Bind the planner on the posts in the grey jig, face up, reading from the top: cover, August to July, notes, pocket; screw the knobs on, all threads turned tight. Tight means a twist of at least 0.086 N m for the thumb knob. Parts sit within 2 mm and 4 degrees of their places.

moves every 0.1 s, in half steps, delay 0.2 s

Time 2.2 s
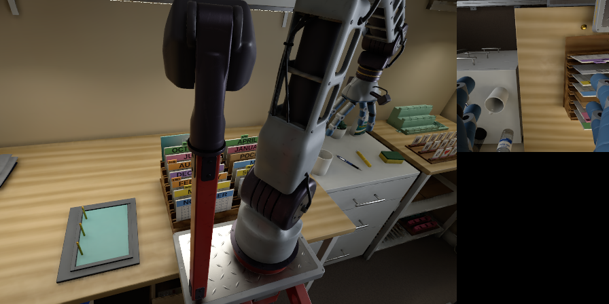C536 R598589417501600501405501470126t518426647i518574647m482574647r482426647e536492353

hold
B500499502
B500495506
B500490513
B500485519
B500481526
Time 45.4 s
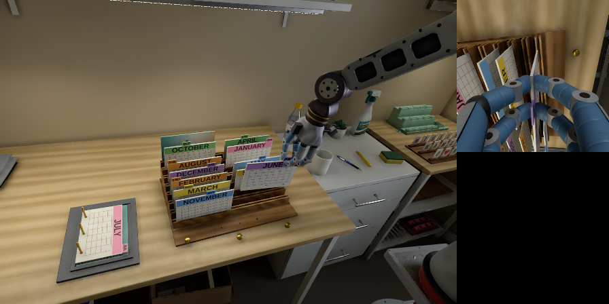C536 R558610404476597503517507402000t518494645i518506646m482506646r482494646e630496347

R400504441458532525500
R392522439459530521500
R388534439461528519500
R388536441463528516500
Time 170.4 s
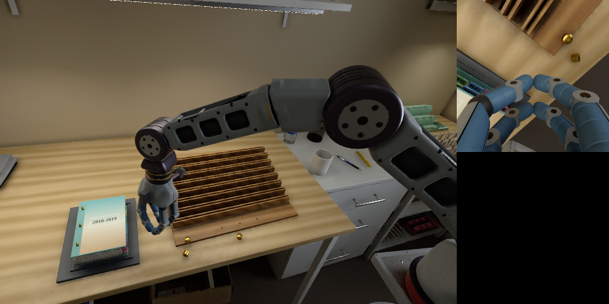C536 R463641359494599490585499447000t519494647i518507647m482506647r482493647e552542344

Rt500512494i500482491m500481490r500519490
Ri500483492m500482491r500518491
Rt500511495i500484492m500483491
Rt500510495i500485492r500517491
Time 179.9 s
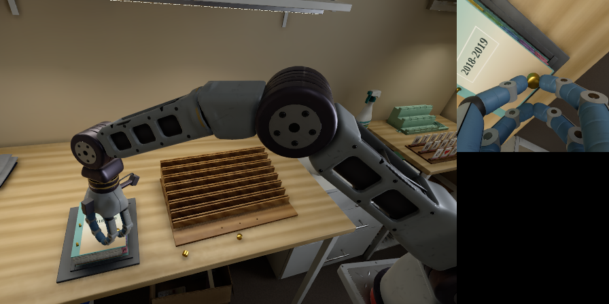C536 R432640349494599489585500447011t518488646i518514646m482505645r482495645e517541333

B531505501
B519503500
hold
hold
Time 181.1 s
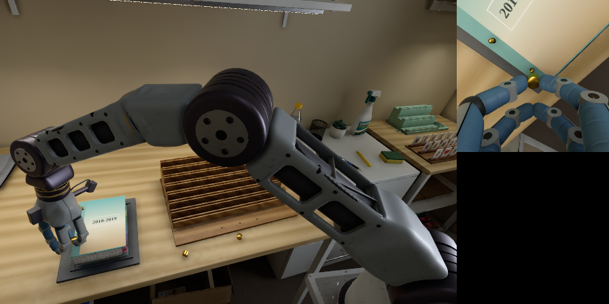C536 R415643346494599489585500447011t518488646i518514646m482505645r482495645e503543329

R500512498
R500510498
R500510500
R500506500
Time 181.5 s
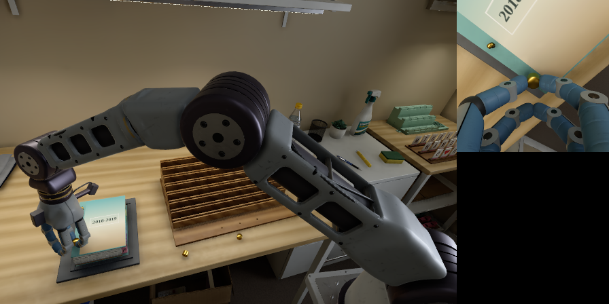C536 R415645346494599489585500447011t518488646i518514646m482505645r482495645e502544330

hold
hold
R494504504500550500500t500513495i500481492m500484492r500516492
R491504509502598500500t500514494i500480491m500483491r500517491
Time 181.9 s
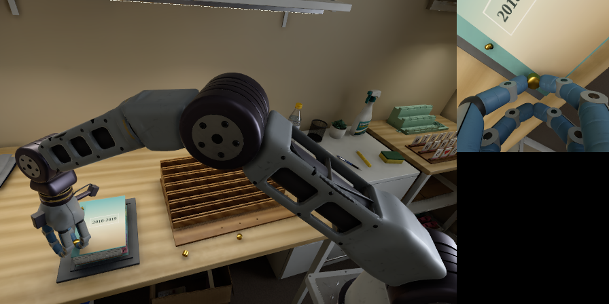C536 R415646346494599490585500447011t518488646i518514646m482505645r482495645e502544330

R491504513502614500500
R493504513500614500500
R497504514500614500500
R501504514502614500500
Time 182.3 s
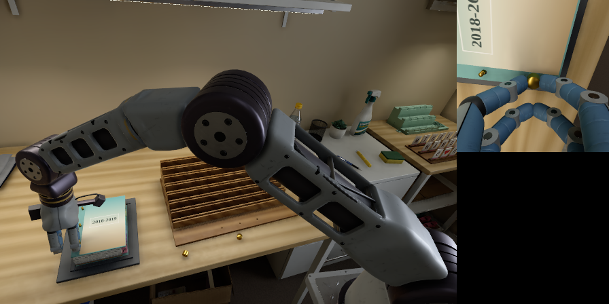C536 R413646349488599497524500403010t518488646i518514646m482505645r482495645e503542328

R503504514502614500500
R505504512502614502500
R509504509502614502500
R511504507500614500500
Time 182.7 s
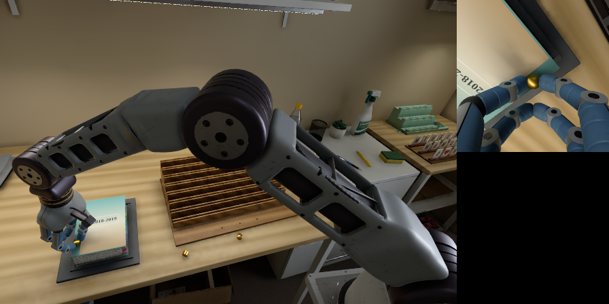C536 R414646352490599507443500418010t518488646i518514646m482505645r482495645e502542327

R512504505500616500500
R512504503502618500500
R514504499502618500500
R514502497502618500500i500482492
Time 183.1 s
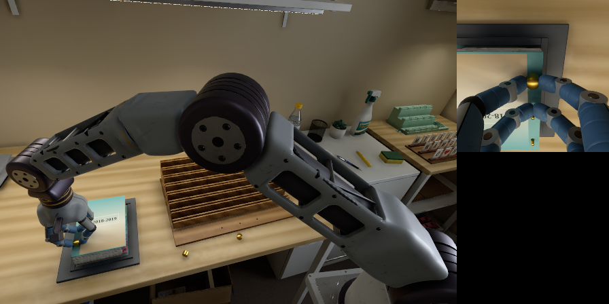C536 R417646354499599512401500489010t518487647i518513646m482505645r482495645e501544326

R512502493502620500500
R511504489502620500500
R509504487502620500500
R507502485502620500500
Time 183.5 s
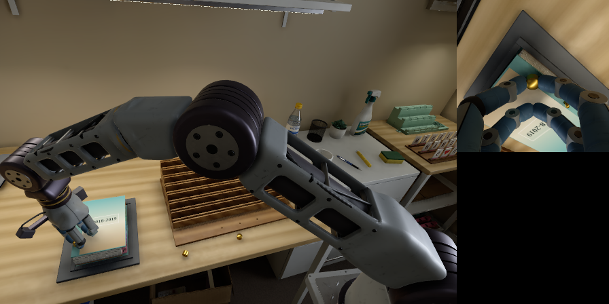C536 R421646353509599509429500570010t518487647i518513646m482505645r482495645e500546327

R503502486502620500500
R499504484502620500500
R497504484500620500500
R493502484500620500500
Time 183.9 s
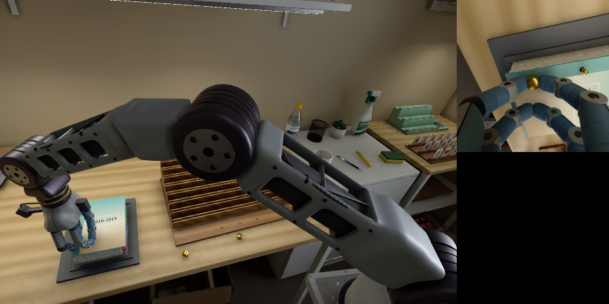C536 R422646349512599499509500600010t518487647i518514646m482505645r482495645e499548328

R491502489502620500500
R489504491502618500500
R487502493500618500500
R486502495500620500500i499482493m500484492r500516492
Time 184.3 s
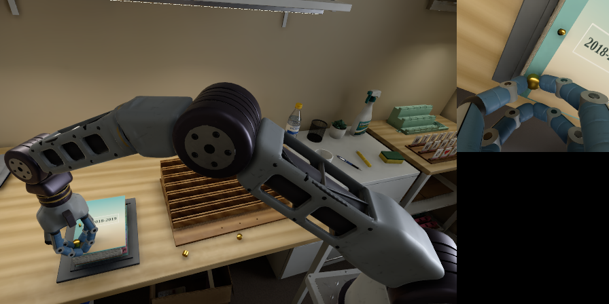C536 R419646346505599490589500547010t518488646i518514646m482505645r482495645e500547329

R488504499500600500500t500507497i500491497m500492496r500508496
R492504501500564500500t499500500i500500501m500499500r500501500
R496502500500534498500t500499500i500501500m500501500r500499500
hold
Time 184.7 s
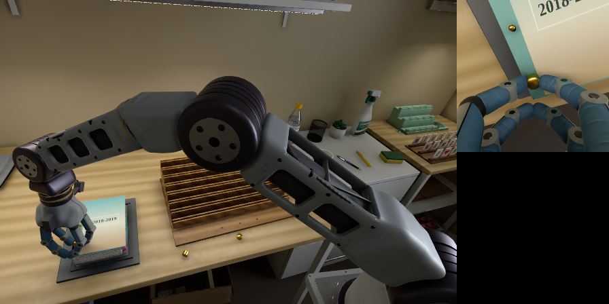C536 R417646345498599488599500489012t517487647i518515646m482506646r482494646e501545330

R502502500500502500500t501500499i500501499m500501499r500499499
R502502500t500499500i500501500
Rt500495500i500505500m500505500r500495500
Rt500493500i500506501m500511501r500489501
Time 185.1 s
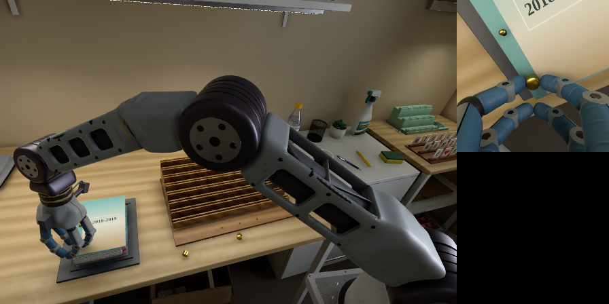C536 R417646345498599488599500483015t518485647i518516646m482508645r482492645e501545330

hold
Rt501499500i500502500
Ri500499500
Ri500498500m500502500r500498500
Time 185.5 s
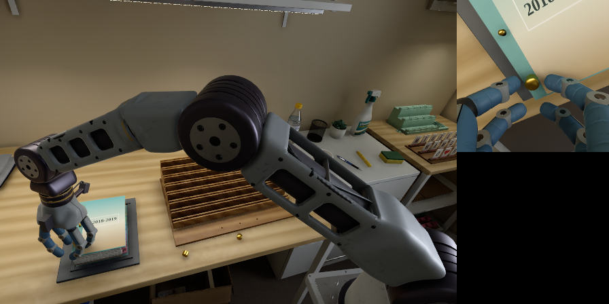C536 R417646345498599488599500483027t518479647i518521647m482518646r482482646e501545330

Rt500501500
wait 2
R506498502500454500500
R514496501498406500500
R514498503498388500500
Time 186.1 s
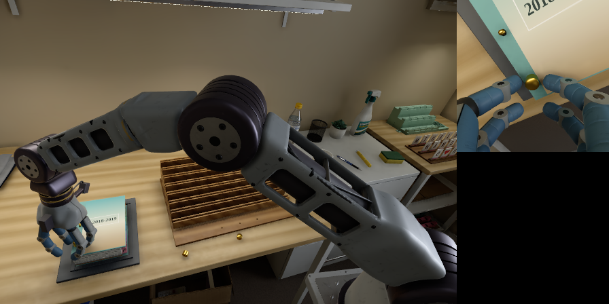C536 R418646345500599488600500496023t518480647i518520647m482519646r482480646e501545330

R514500505498388500500
R511500509500388500500
R509498511500388500500
R507500512498388500500
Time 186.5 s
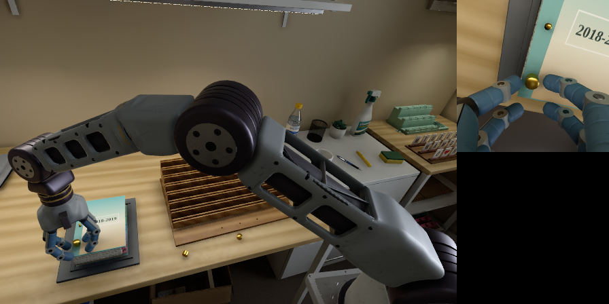C536 R421646347509599492569500572023t518480647i518520647m482520646r482480646e500547329

R505500514498388500500
R501500516500386500500
R499500516500386500500
R495500514498388500500
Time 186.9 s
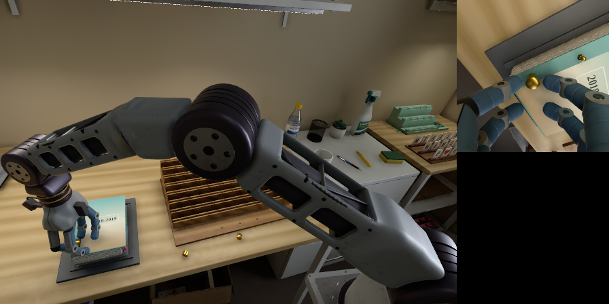C536 R422646350512599502481500598023t518480647i518520647m482520646r482480646e499548328

R493500511498388500500
R491500509500388500500
R489500509500388500500
R486500507498386500500
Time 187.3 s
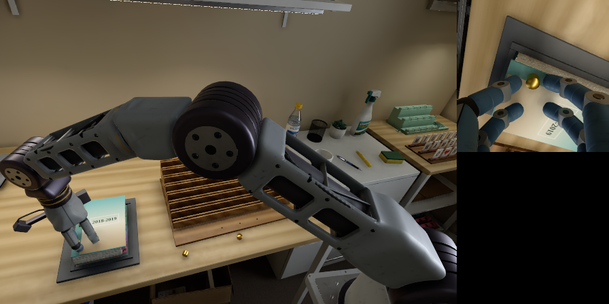C536 R420646353507599510420500560023t518480647i518520647m482520646r482480646e500546327

R484500503498386500500
R486500499500388500500
R486500497500388500500
R487498493498388500500
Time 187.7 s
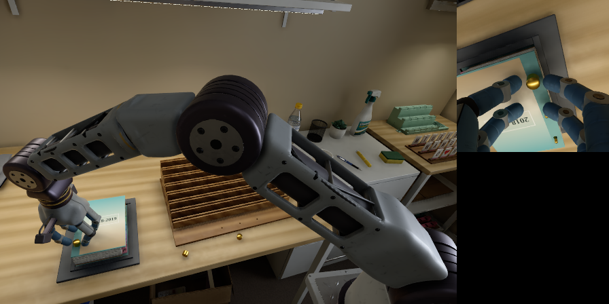C536 R417646354498599512402500479023t518480647i518520647m482520646r482480646e501543326

R489502491498388500500
R491500489498388502500
R493500488498390500500
R495498486500392500500
